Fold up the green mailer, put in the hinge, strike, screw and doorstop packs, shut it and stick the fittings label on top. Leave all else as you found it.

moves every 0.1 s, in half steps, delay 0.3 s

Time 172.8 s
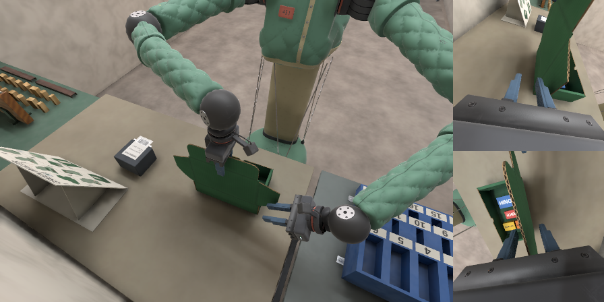C550 R494630346501600502458502409044e429573456 L523654321422550537542498591030e670595368

hold
R499496502500500500460
R499496502500500500460
R501496503500500500460
R500496504500500500467
hold
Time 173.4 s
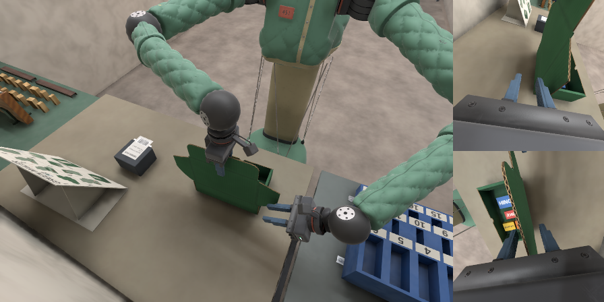C550 R494630346501600502458502409044e429573455 L523654321422550537542498591030e670595368

hold
hold
hold
R498500504
R498504504
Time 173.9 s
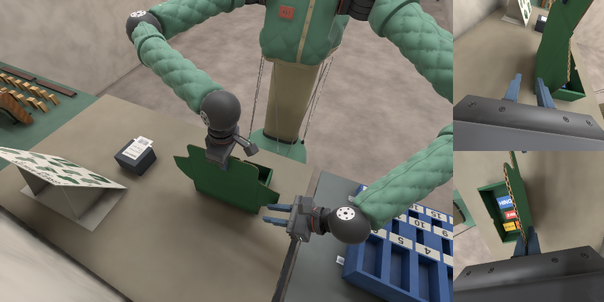C550 R494630346501600502458502409002e429573455 L523654321422550537542498591030e670595368

R498506504
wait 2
L507496529
L515496555
L515496561
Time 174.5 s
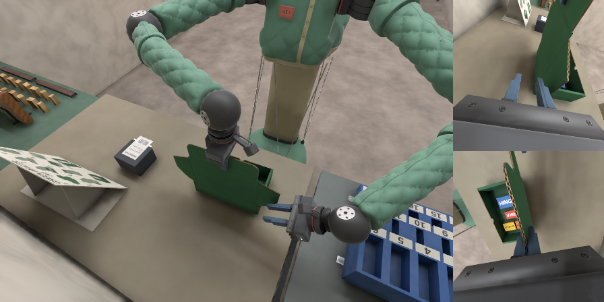C550 R494630346501600502458502409002e429573455 L523654321422550537542498591030e670595368

L504496556
L481496548e485502495
R497508501498502499500 L461496540
L447496531
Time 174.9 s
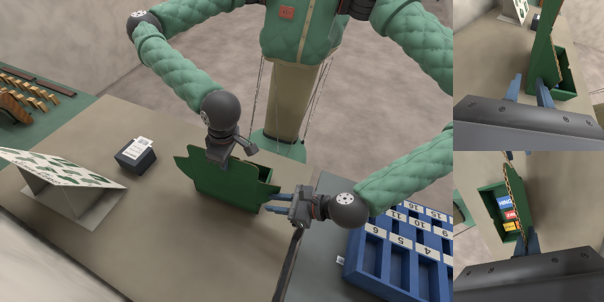C550 R494630346501600502459502409002e429573455 L526654330422550537542498591030e676594370

L443498525
L438498521
L443496516
L462496512
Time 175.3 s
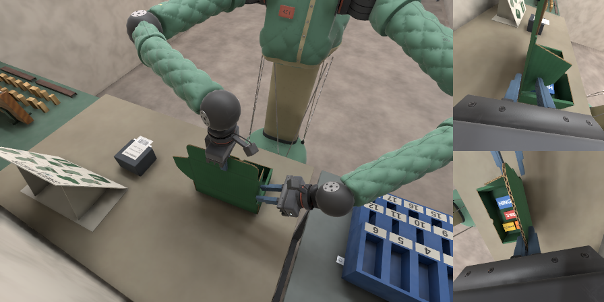C550 R494630346500600502458502409002e429573455 L518654338422550537542498591030e674594369

hold
L497496503
hold
L497496501500500500470
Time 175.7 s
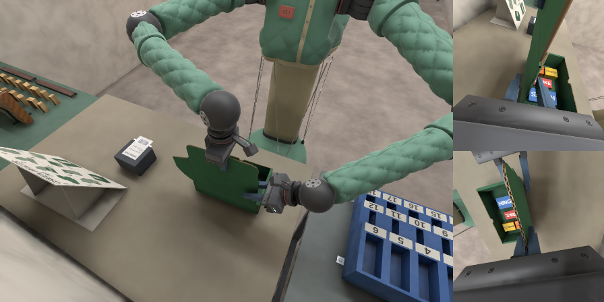C550 R494630346500600502458502409002e429573455 L509654340422550538542498591030e667595367

hold
hold
hold
hold
hold
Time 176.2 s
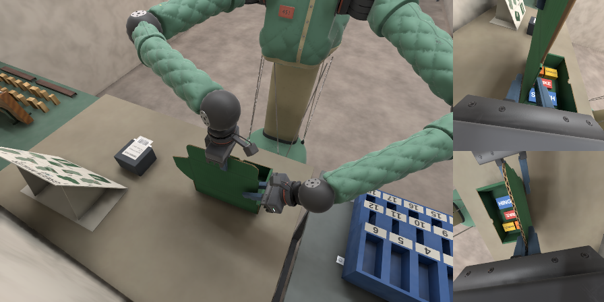C550 R494630346500600502458501409002e429573455 L509654340422550538543498590015e666595367

hold
L500500500e486500496
L500504500e486506498
hold
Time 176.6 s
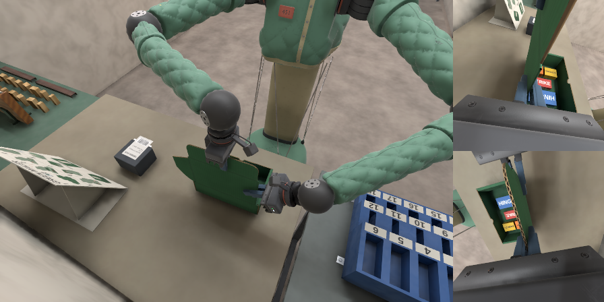C550 R494630346500600501458501409002e429573455 L509654340422550539544498590007e666595367

hold
hold
R500508504501500498528
hold
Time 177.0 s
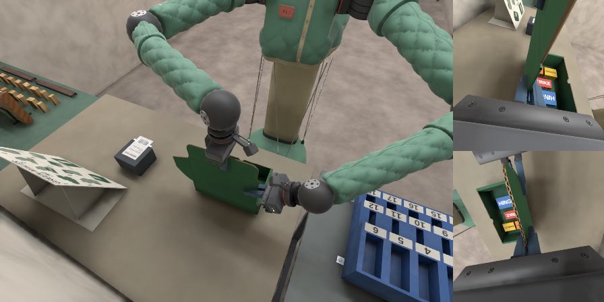C550 R494630346500600501458501409002e429573455 L509654340422550539544498590007e666594367

L500504500498496499500
hold
R498488504
R493464512
R489442521
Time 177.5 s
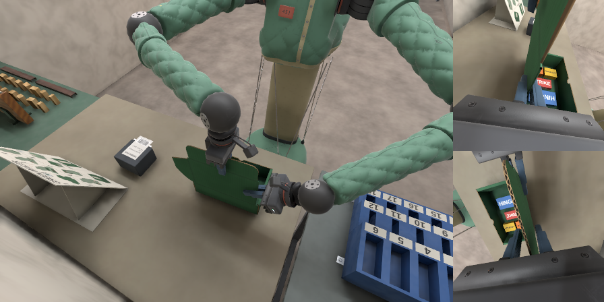C550 R494631346501600502458502409030e429574455 L509654340422549539543498590007e666595367

R489446541
R496468559
R503496564
R505518563
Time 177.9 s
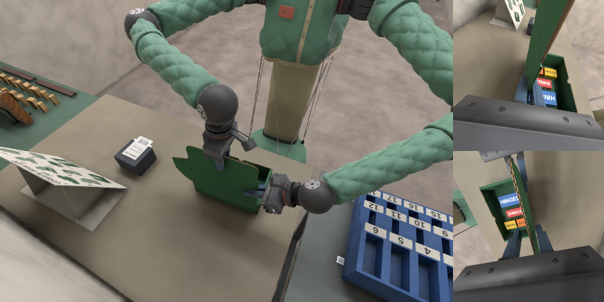C550 R492625348501600502458502409030e428571457 L509654340422549538543498590007e666595367

R511542555
R510560546
R508572527
R499572506
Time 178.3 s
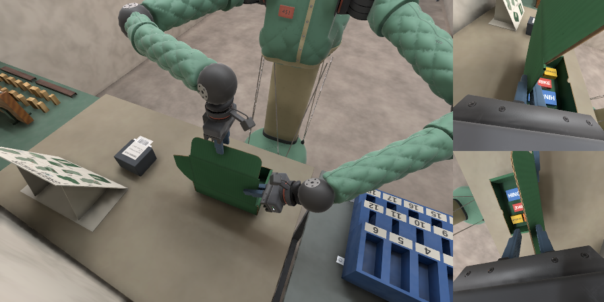C550 R493624361501600500458501409031e420572466 L509654341422550538544500590007e666595367

R492568488
R488556477
R487540475
R489520480
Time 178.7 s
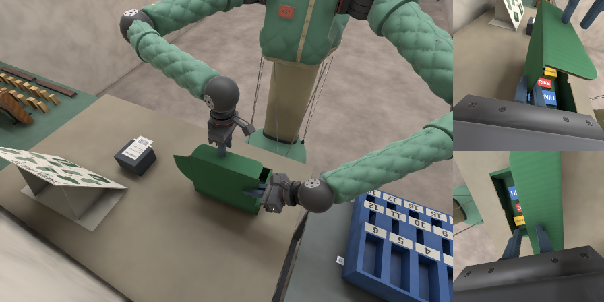C550 R494636365501600501458501409031e419577467 L509654341422549538544500590007e666595367

R497486501
R507456523
R509428524
R504416511
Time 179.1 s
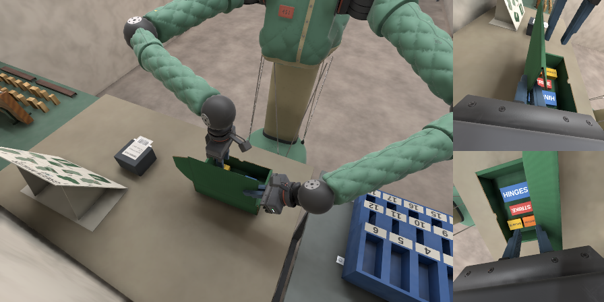C550 R492644360501600502458502409030e421581465 L509654340422549539543498590007e666595367

R485422478
R467438446
R451468426e532486462
R441494420e535494461
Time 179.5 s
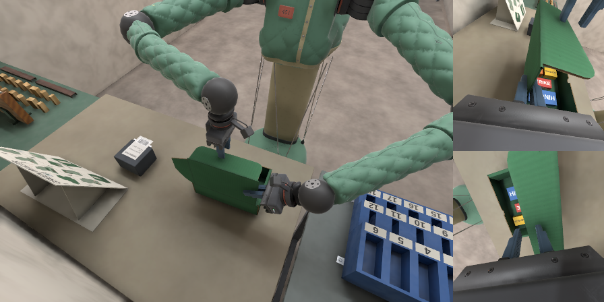C550 R493631363501600502458502409030e420575466 L509654340421549537542499591007e666595367

R436512426496500494500
R438520442491500485500
R446528474488500477500
R457538503484502471500
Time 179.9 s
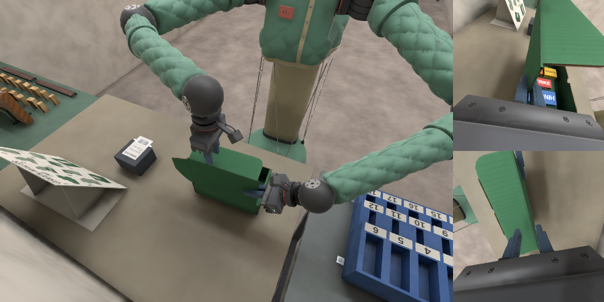C550 R482624346502600502458503409030e425571459 L509654340422549538542498591007e666595367

R462538518481502468500
R465538520482500466500
R468538519483500464500
R468538519485502465500
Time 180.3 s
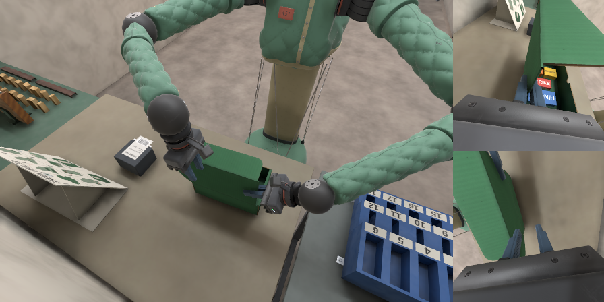C550 R471631341520598493457502410030e419581468 L509654340422549538543498590007e666595367

R465536520484502467500
R466534518484500467500
R465536520485500465500
R468534519484500467500
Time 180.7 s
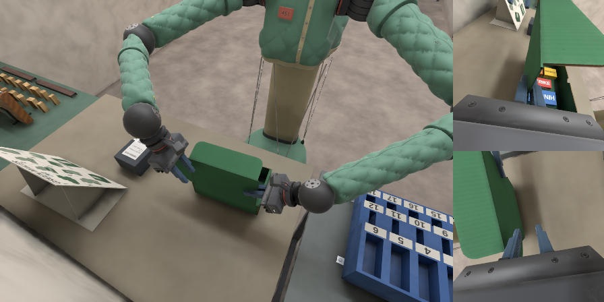C550 R464639345544588481458502409030e412595481 L509654340422549538543499590007e667595367

R469532521484502467500
R469530526484502467500
R469530530484500467500
R472528529484500467500
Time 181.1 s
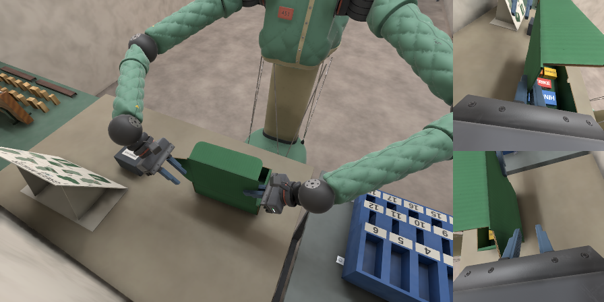C550 R457647349564572472458502409030e410609493 L509654340422549538543499590007e667595367

R483516519490500478500
hold
hold
hold
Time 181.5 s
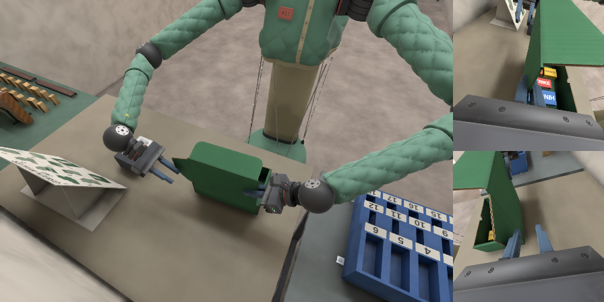C550 R450654354578551464458502409030e411621502 L509654340422549538543499590007e667595367

hold
hold
hold
R504498502
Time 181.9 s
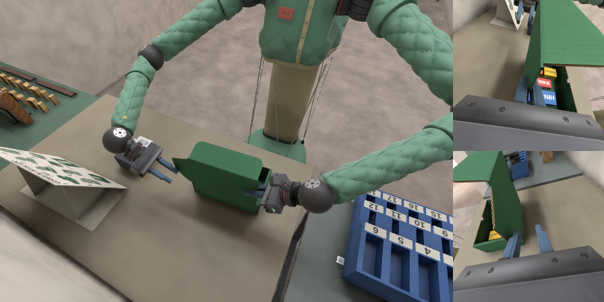C550 R450654354579550464458502409030e411621502 L509654340422549538543498590007e666595367

hold
R504496502
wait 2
R515496520500498500500
R529496539500496500500
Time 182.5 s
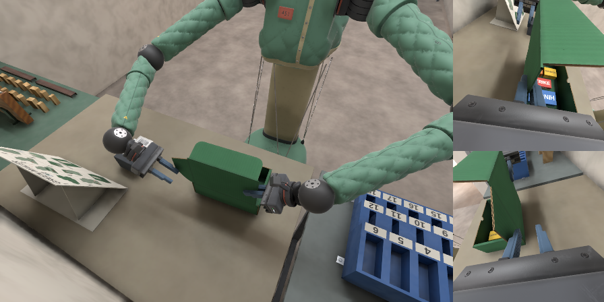C550 R451654354579550464458502409030e411621501 L509654340422549538543498590007e666595367

R537496545
R540496537
R549496517e507504494
R554498495
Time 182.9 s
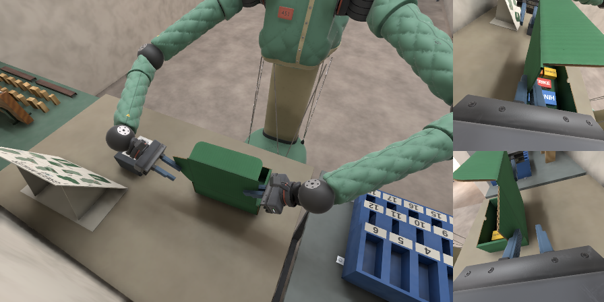C550 R454654359579550465459502409030e409622507 L509654340422549538543499590007e666595367

R557498479
R555498474
R555496469
R549496469
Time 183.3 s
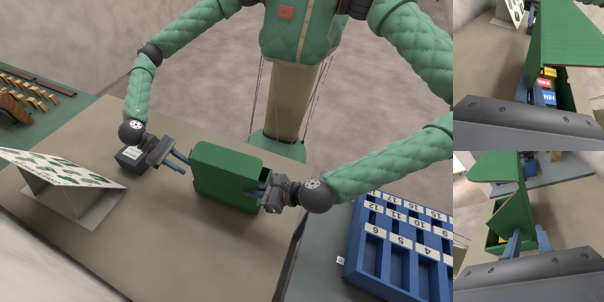C550 R462654362580550466460502409031e409622508 L509654340422550538543498590007e666595367

R530496480
R514498493
hold
hold
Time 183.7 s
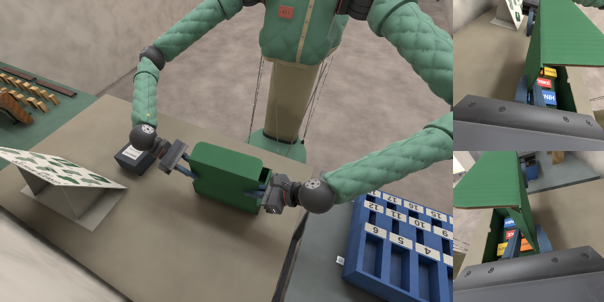C550 R473654356580550466460502408031e412623501 L509654340422550538542498591007e666595367

R500496500499500502470
hold
hold
hold
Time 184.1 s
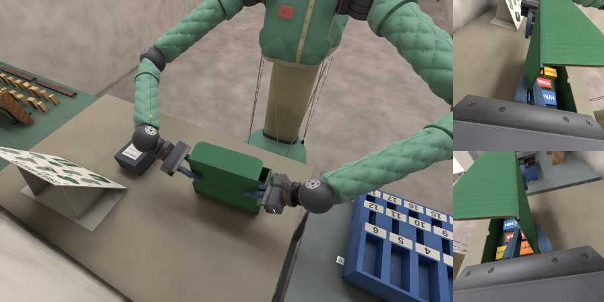C550 R474654355580550466460502408031e413624500 L509654340422550538543499590007e666595367

hold
hold
R499498502
R499502502
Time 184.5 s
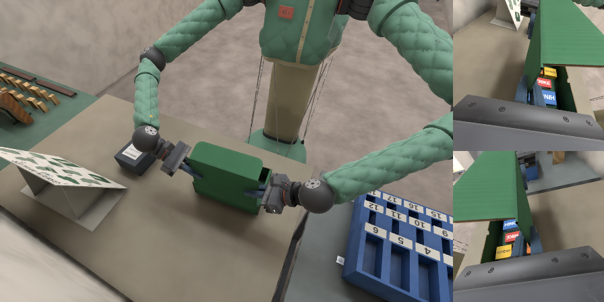C550 R474654355580551467461502408008e413623500 L509654340422550538543499590007e666595367

R499504502
R499506502
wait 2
R504504511487504505500 L503504512487500505500
R509504519473502512500 L506504520471500511500
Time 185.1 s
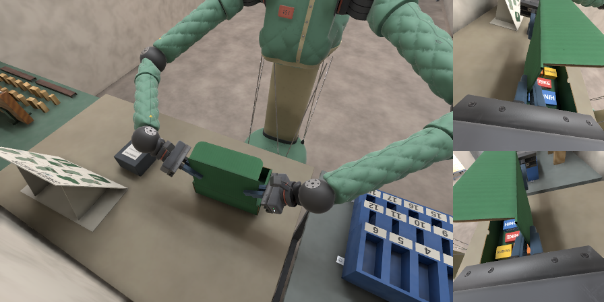C550 R474654355580550467461501408008e413624499 L509654340422550538543499590007e666595367

R511506524465502515500 L509504526466500513500
R511506524465502515500 L509504526468498514500
R511506524465502515500 L509506526468498514500e520512509
R510506522465500515500 L509506524465500515500
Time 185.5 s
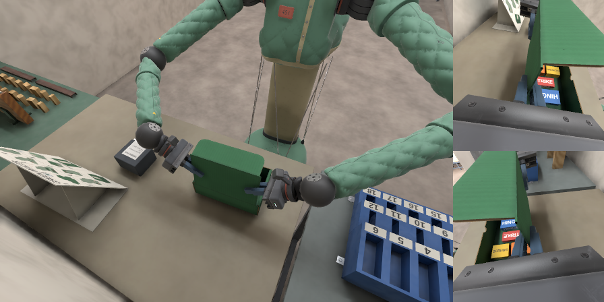C550 R475654357577550461462487409008e412625503 L510654342419550531543513590007e670596368

R510508522465500515500 L507508523465500515500
R512508523466502513500 L509508524468500514500
R512510523468502514500e504524530 L509510524468500514500
R510512522466500513500 L509512524467500516500
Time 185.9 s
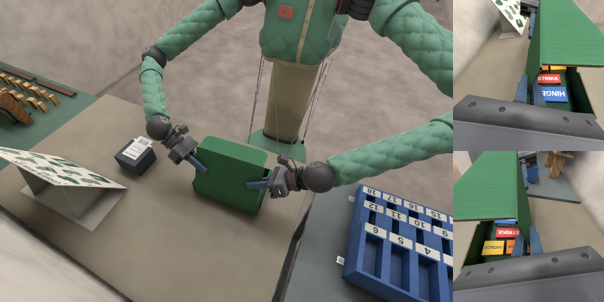C550 R478656363571546447466457417008e410630516 L512656347413546517539543581007e679598371

R511514520466500513500 L508514521468500514500
R509514519468500514500 L508514521468500514500
R508516517468500514500 L507516518468500514500
R508516517468500512500 L506516516470500513500
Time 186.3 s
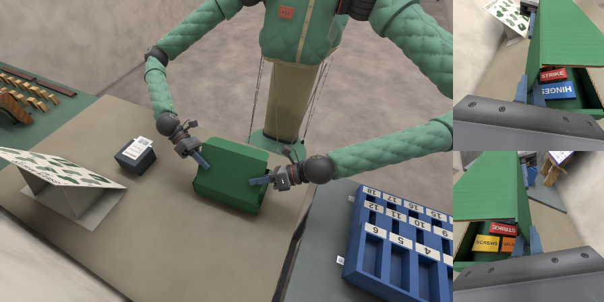C550 R479658366566540437471436429008e410633523 L514658351409540508534564569007e683602374

R504510511482500507500 L504508511483500510500
R502502505493500501500 L501502507
L501498503
hold
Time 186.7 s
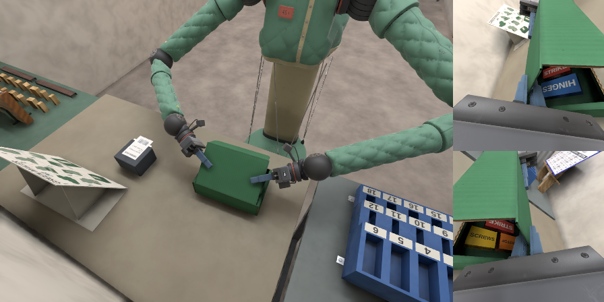C550 R481662369563531429478419445008e413640530 L515662354405532500527581552007e687610378

R501498503501500498540 L501498503500500500540
R501498503501500498540 L501498503500498500540
R501498503501500498540 L501498503502498501540
R501498503501500498540 L499496502500500500532
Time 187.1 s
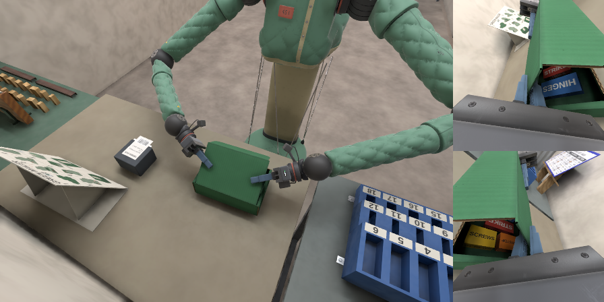C550 R481662369563531429479418446008e414642531 L515662354405531499526581552007e688613380

R502496501498502499525
L500494504500500500500
R497494507500500500500 L507494505
R476484531 L540482504
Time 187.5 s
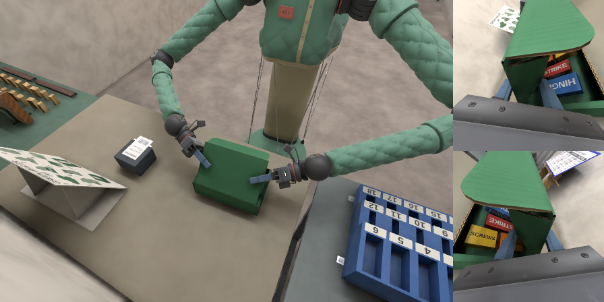C550 R481662369563531428478419446059e414642531 L515662354405531499526581552050e688613380

R454472556 L577470503
R445466570 L598464506e580504546
R450466565502500501500 L591468507e572504545
R466460538514502504500 L556480502e540508528
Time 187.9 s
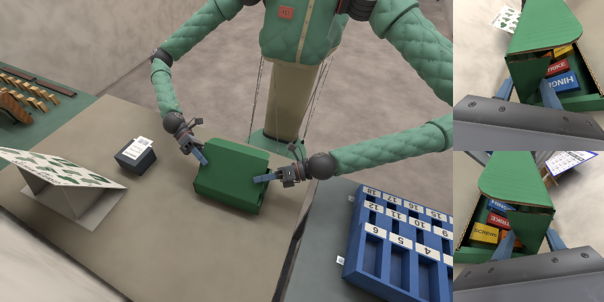C550 R475660375563531428478419446059e411639538 L524659354405531499526581552050e696611383

R486456507525504507500 L518494499e505512509
R495452491530506511500
R498452495534508513500
R498446499534508513500e476432450 L500496504
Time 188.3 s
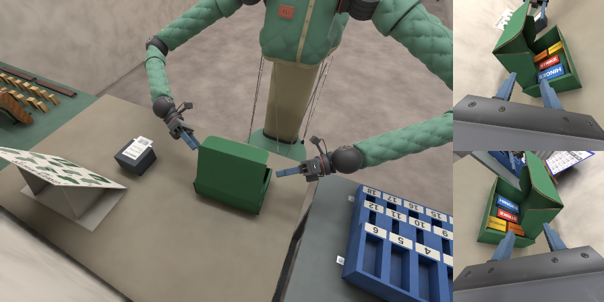C550 R468651384560539431479424439059e404627545 L537655355405531499526581552050e707610390

R499444502532508512500
R499442502532508512500
R500446500535508511500
R501452498533508510500
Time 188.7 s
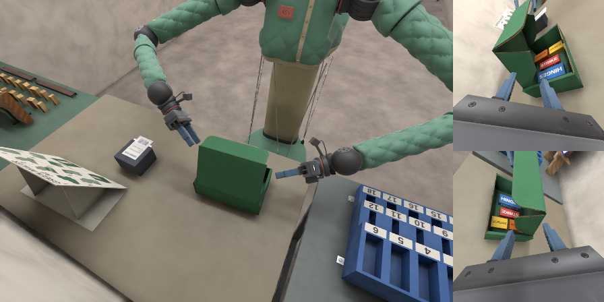C550 R467641383552560439481439423059e399612536 L536655354405531499526581552050e707610390

R502452494532508512500
R507460494532508512500
R516466494532508512500
R523476493533508510500
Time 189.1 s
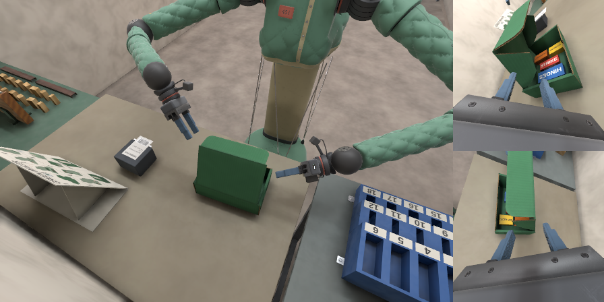C550 R467632382544575452480455413059e397605528 L536655354405531499526581552050e707610390

R529484489533506510500
R536494483532506512500
R544500480534508513500
R546506481534508513500
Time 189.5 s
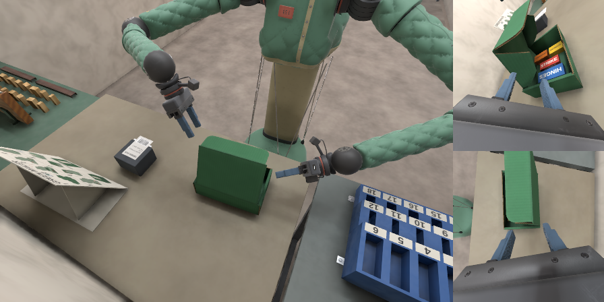C550 R471626380535588469478476406059e399597513 L536655354405531499526581552050e707610390

R546508479532508512500
R548508480530508511500
R550508480532508512500
R548506480532508512500
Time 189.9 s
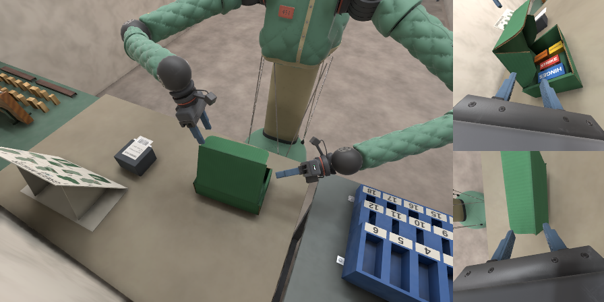C550 R481627374525597493473501404059e408592489 L536655354405531499526581552050e707610390

R548506480533508510500
R548508480533506510500e565478411
R543506482528506510500e560454417
R526500491517504507500e541466446
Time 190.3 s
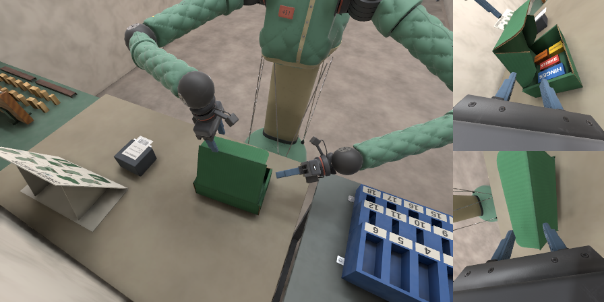C550 R492629369517597517466522409059e419589470 L536655354405531499526581552050e707610390

Re519486476
hold
hold
hold
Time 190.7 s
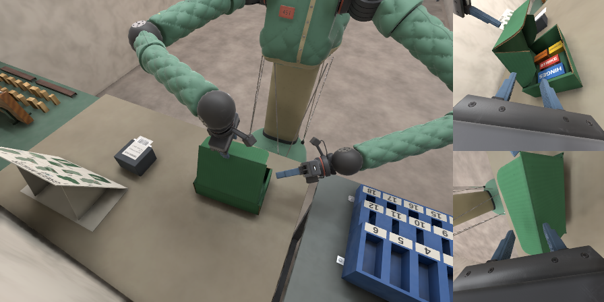C550 R498630366513595530462533413059e426582460 L537655354405531499526581552050e707610389

hold
R502498501
hold
hold
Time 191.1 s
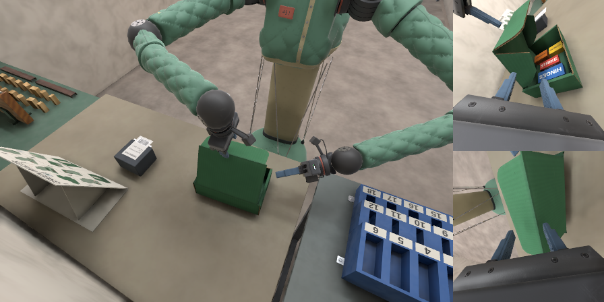C550 R498630367513595530462532413059e426581460 L536655354405531499526581552050e707610389

R496498505
hold
hold
hold
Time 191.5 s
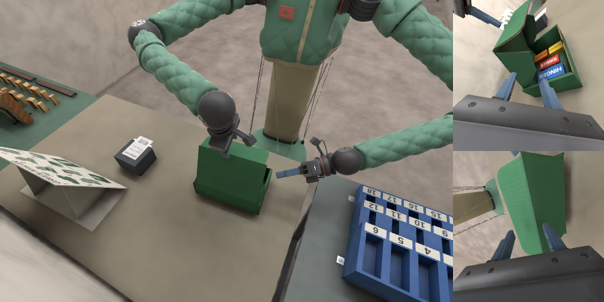C550 R498631366513595529462532413059e426582460 L537655354405531499526581552050e708610390

R500524504
R500548509500498500500
R499548508
R499534506497498501500
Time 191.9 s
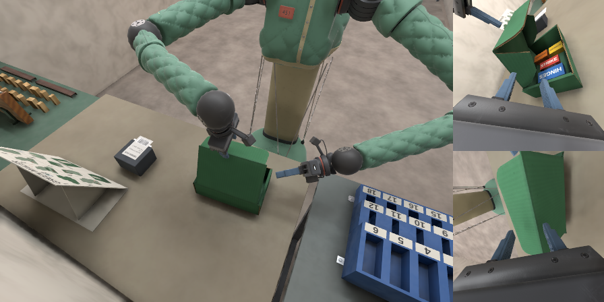C550 R498633367513595529462532413059e426583460 L536655354405531499526581552050e707610390

R505526518486500507500
R511526531473500512500
R511526535468500514500
R511528531468500512500
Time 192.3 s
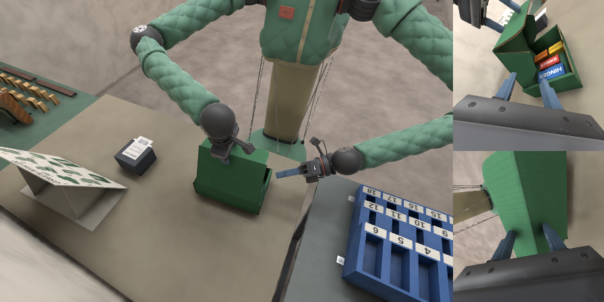C550 R498641368511595528463530412059e426586461 L536655354405531499526581552050e707610389

R509532526467500512500
R508536521466500513500
R504542515468500514500
R502546510470500513500
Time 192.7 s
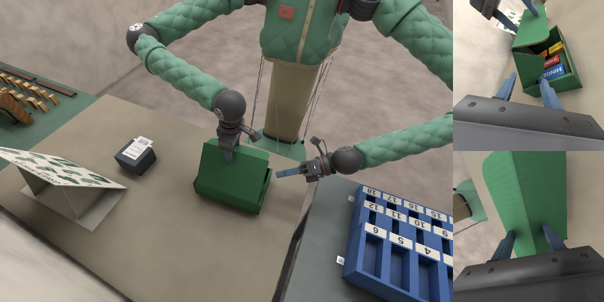C550 R501648374502600505461505408059e420588468 L537655354405531499526581552050e708610390

R500552504471500511500
R499554502471500511500
R498548504470500513497
R502538512471500511509
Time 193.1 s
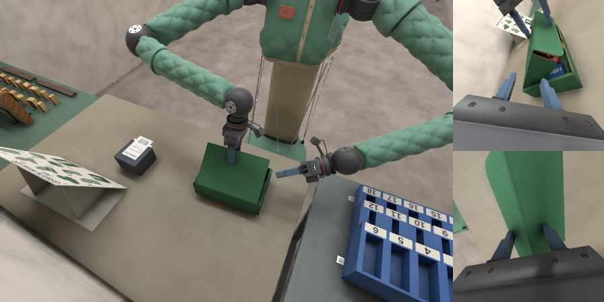C550 R502658377491597478462476411059e416593475 L536655354405531499526581552050e707610390

R506528520482500507500
R511520531
R517516542
R520520550500500500500
